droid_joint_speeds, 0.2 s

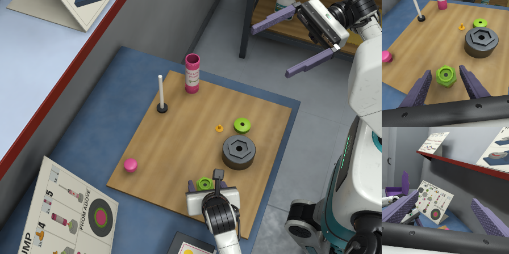R joints 63 62 -11 141 -93 55 25, 381 -99 460, 62 78 -7, 78 -61 11, 128. L joints 33 45 -30 123 -111 74 -9, 460 99 82, 34 -60 -72, -87 -49 0, 68. Torso joints 294. Base. Camera 302 650 1239, 19 -52 -84, -93 -36 1

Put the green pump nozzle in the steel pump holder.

[0.00, 0.00, 0.00, 0.00, 0.00, 0.00, 0.00, 0.00, 0.00, 0.00, 0.00, 0.00, 0.00, 0.00, 0.00, 0.69, 0.000, 0.000, 0.000, 0.00]
